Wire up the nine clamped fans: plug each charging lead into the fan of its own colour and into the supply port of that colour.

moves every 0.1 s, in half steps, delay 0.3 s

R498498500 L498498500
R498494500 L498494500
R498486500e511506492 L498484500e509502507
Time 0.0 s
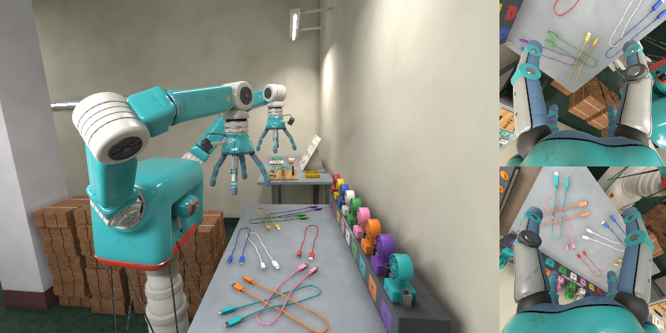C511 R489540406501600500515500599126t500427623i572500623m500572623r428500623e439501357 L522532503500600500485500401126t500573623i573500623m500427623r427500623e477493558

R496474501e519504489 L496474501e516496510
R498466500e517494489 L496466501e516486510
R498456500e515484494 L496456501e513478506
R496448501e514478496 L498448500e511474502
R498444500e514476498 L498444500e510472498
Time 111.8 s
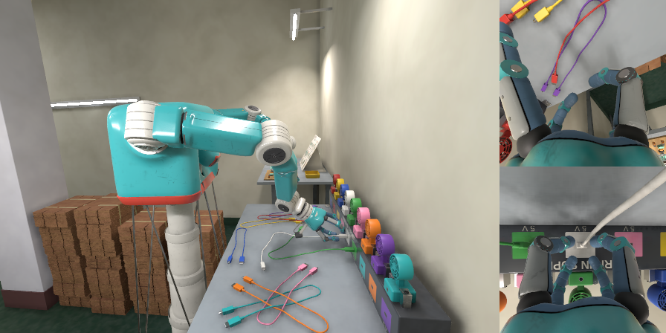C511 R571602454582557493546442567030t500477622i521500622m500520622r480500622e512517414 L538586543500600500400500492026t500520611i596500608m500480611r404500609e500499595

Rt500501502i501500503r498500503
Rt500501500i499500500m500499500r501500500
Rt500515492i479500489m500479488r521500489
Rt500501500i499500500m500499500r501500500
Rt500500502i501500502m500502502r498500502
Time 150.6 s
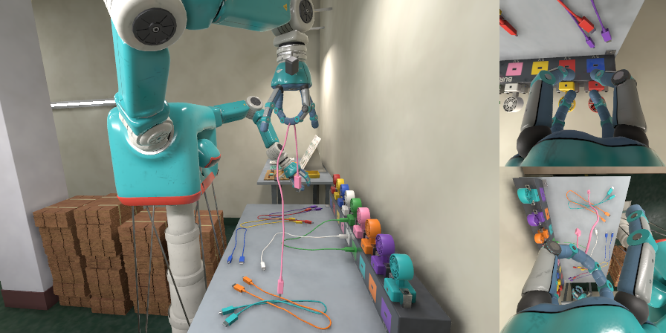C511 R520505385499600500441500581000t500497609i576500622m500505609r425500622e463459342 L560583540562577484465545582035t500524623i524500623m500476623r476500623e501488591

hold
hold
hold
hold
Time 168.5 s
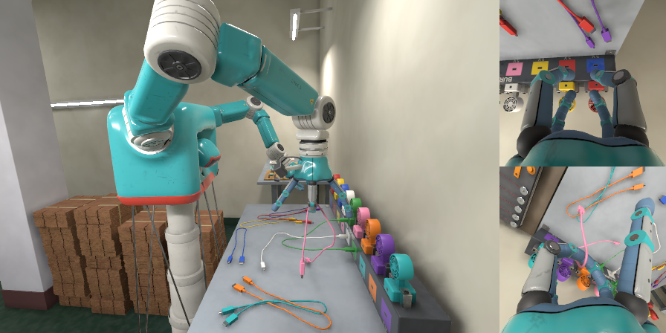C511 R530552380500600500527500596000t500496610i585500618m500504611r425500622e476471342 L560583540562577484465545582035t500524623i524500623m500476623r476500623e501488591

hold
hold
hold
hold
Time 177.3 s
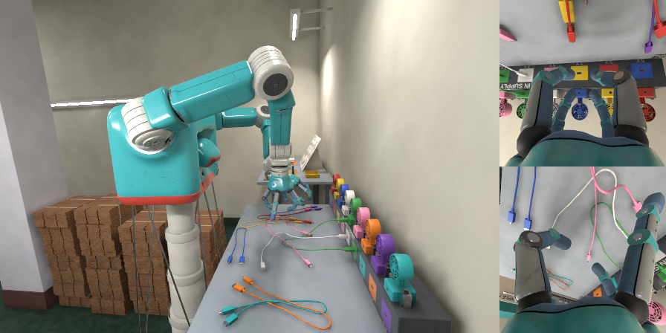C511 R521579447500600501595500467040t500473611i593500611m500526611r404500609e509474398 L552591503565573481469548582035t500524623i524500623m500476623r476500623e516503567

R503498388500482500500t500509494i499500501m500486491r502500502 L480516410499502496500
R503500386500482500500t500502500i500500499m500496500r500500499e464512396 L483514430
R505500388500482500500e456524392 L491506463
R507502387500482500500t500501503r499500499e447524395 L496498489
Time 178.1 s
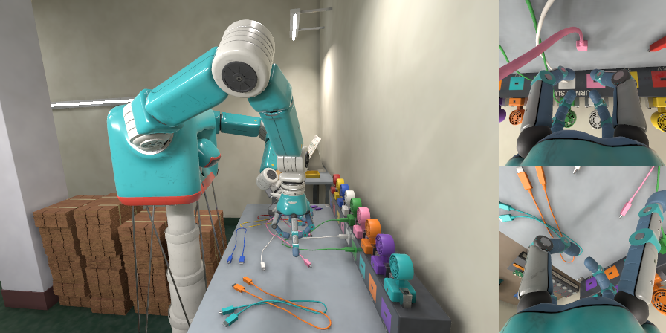C511 R523580398499600500600501493011t500487610i593500612m500511610r406500611e493477355 L547597476567571479473550582035t500524623i524500623m500476623r476500623e520515544

R506506412500490500500i502500498r498500498 L498498501
R507504433500494500500t500499500i502500498
R503500463i502500498
R501498489
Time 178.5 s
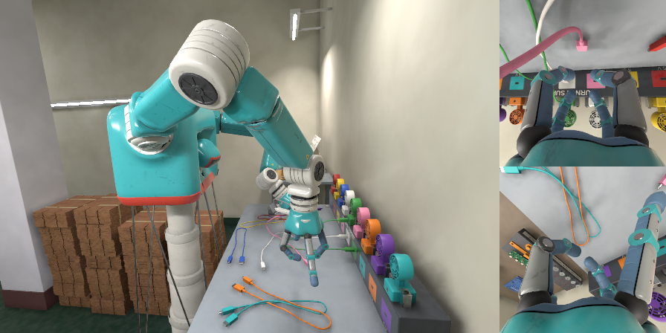C511 R525582375500600500600500503013t500487612i592500613m500513611r406500611e482481343 L547597476567571479473550582035t500524623i524500623m500476623r476500623e520514544

Rr498500498
Ri504500497
hold
Rr496500496
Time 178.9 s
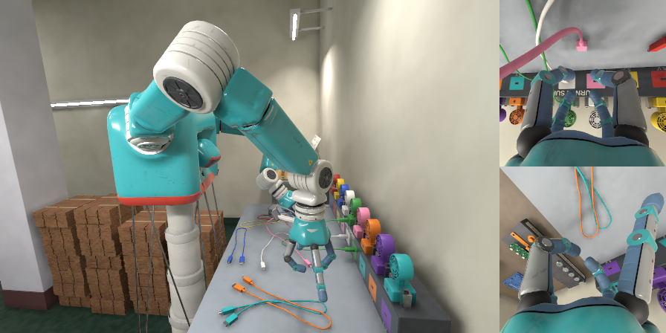C511 R526582371500600500600500504014t500487611i590500614m500513611r408500612e480482341 L547597476567571479473550582035t500524623i524500623m500476623r476500623e520515544

R499496503i503500497
Ri503500497
Ri503500497
R498496501i502500498
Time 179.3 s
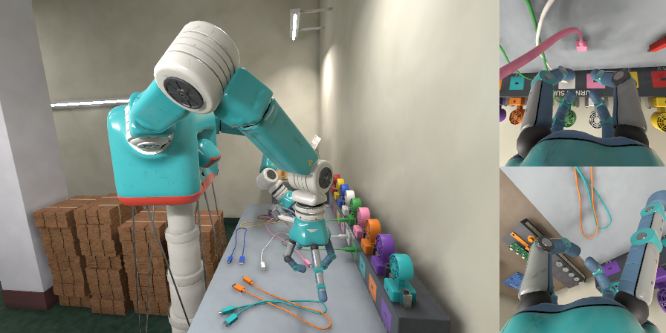C511 R526582371500600500600500504014t500487611i594500611m500513611r408500612e480482341 L547597476567571479473550582035t500524623i524500623m500476623r476500623e520515544

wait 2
Ri502500498 L501516497505498515500
Ri502500498 L503534495509494531500
Ri502500498 L502540493506494525500e499504477
L501538496502498514500
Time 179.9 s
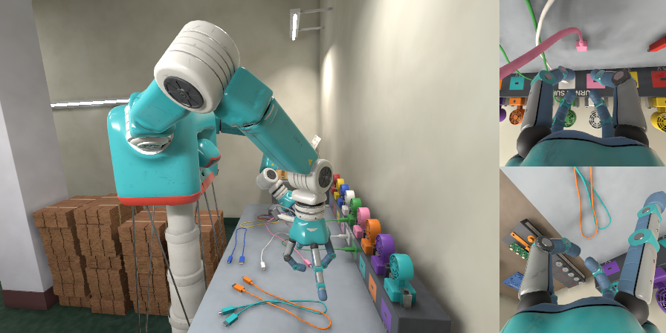C511 R526582371500600500600500504014t500487611i592500612m500513611r408500612e480482341 L547598476566572480472549583035t500524623i524500623m500476623r476500623e520515544

L497524499502500506500
hold
hold
hold
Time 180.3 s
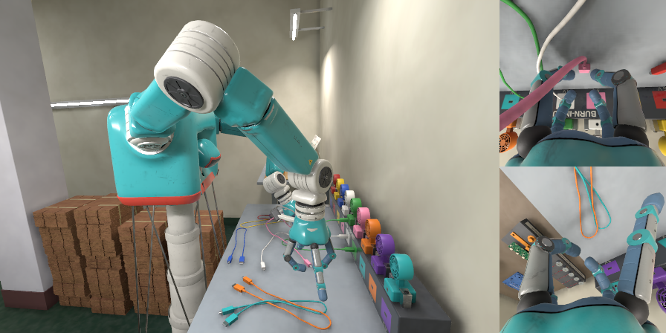C511 R526582371500600500600500504014t500487611i590500614m500513611r408500612e480482341 L547607475555582485463540584035t500524623i524500623m500476623r476500623e519516540

L494478502499500496500
L490460503498500492500
L490458503497500482500
L490464503494500475500
L489462504494500479500
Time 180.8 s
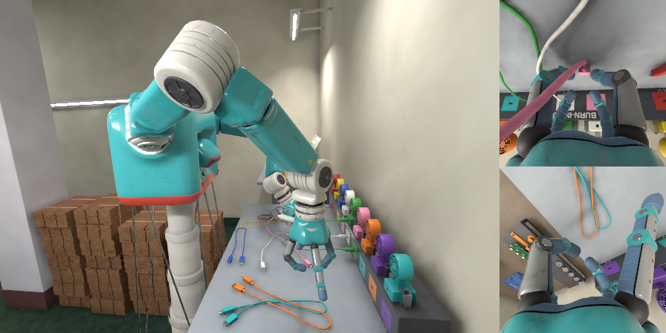C511 R526582371500600500600500504014t500487611i590500614m500513611r408500612e480482341 L547606475555582485463541584035t500524623i524500623m500476623r476500623e519516540

L490460503496500487500e502484508
L494472502e503482501
hold
hold
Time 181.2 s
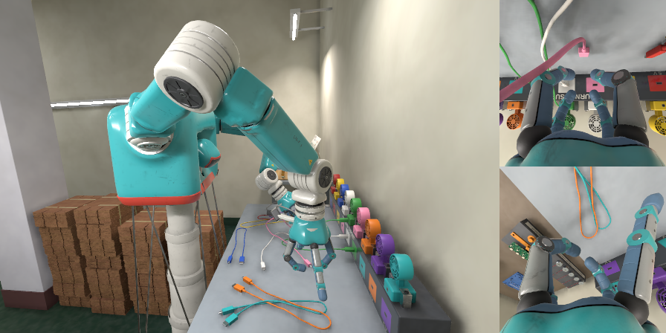C511 R526582371500600500600500504014t500487611i590500614m500513611r408500612e480482341 L545597476566573482469549582035t500524623i524500623m500476623r476500623e520514543

hold
L505514496507498508500
L510532493514498517500
L512540490517500520500
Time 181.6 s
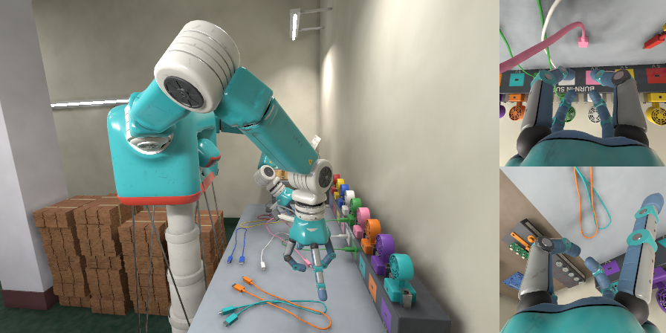C511 R526582371500600500600500504014t500487611i590500614m500513611r408500612e480482341 L545594476568571481471550582035t500524623i524500623m500476623r476500623e520512543

L508540493517500520500
L503536497510500514500
L500530500t500499500i499500500r501500500e497516482
L497524503t500493498i490500497m500509497r509500497e497516490
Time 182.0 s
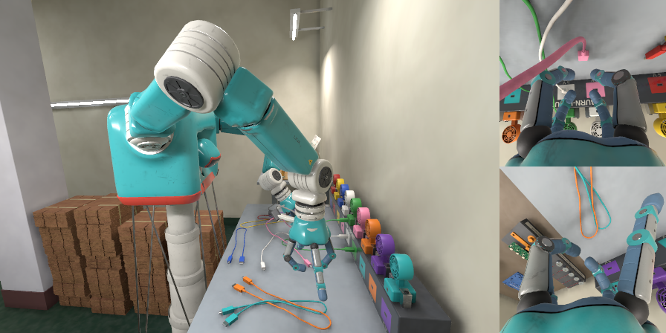C511 R526582371500600500600500504014t500487611i590500614m500513611r408500612e480482341 L547602475559580489465538586035t500524623i524500623m500476623r476500623e520513538

L496516501t500498500i498500500m500502500r502500500
L496508501t500492497i488500496m500511496r511500496
Lt500502501i503500501m500498501r497500501
hold
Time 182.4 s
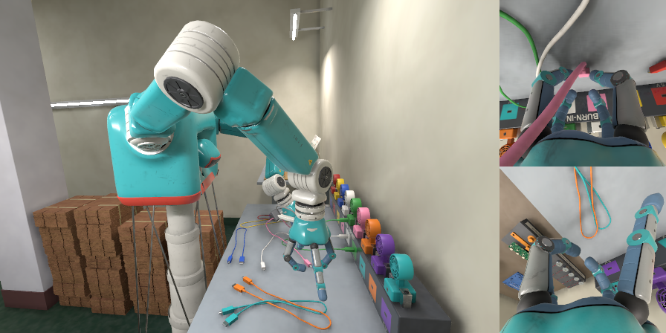C511 R526582371500600500600500504014t500487611i590500614m500513611r408500612e480482341 L547609475556583492463533587026t500520622i519500622m500480622r481500622e519517534

Lt500499501i501500501m500499502r499500502
Lt500493497i489500496m500509497r510500496
Lt500477487i468500480m500531481r532500480
Lt500498499i497500499m500503499r503500499
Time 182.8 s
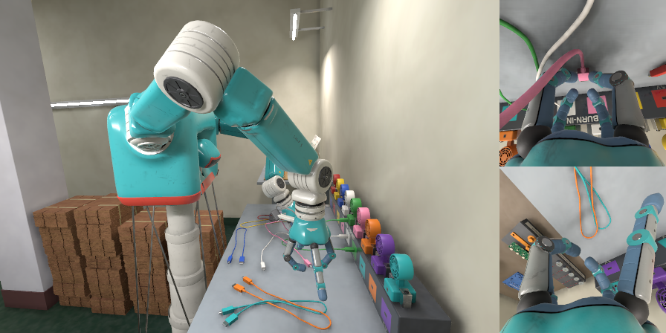C511 R526582371500600500600500504014t500487611i590500614m500513611r408500612e480482341 L547609475556583492463534587027t500521623i520500623m500480622r480500623e519518534

Lt500484491i481500488m500514491r514500491
Lt500472481i476500479m500524480r523500481
L500496500t500467474i470500470m500532468r530500469
L500486500t500468473i472500472r528500471
